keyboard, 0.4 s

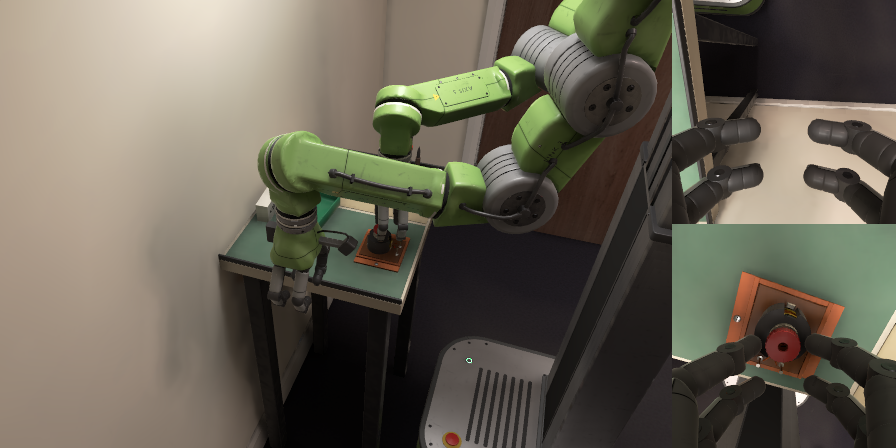R 102 700 829, 0 100 0, -1 0 100, 32, tips 18 -24 147, 18 24 147, -18 23 147, -18 -23 147. L -59 661 618, 0 100 0, -31 0 -95, 31, tips 18 23 131, 18 -23 131, -18 -22 130, -18 23 130. Base. Camera 761, 0 64 77, 100 0 0

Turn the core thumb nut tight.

R> a8 w13 q50 L> x1
